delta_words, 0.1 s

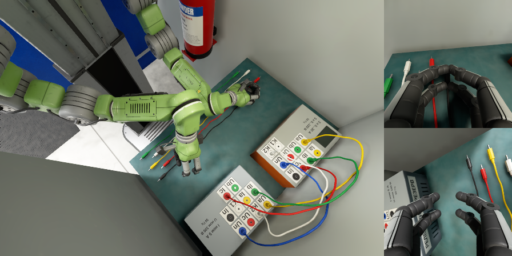R -56 632 62, -7 88 -47, -43 40 81, 28, tips 18 -22 146, 18 22 147, -18 22 147, -18 -21 146. L 228 720 393, 75 47 46, 53 -1 -85, 0, tips 18 6 144, 18 -4 143, -18 -9 145, -18 7 145. Base. Camera 746, -6 95 30, 100 6 0

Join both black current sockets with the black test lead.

R right 1 open 1t500500500i500499500m500499500r500500500 L right 1 up 7 away 1 tipaway 0t500480488i500527483m500532480r500469479 B500500500
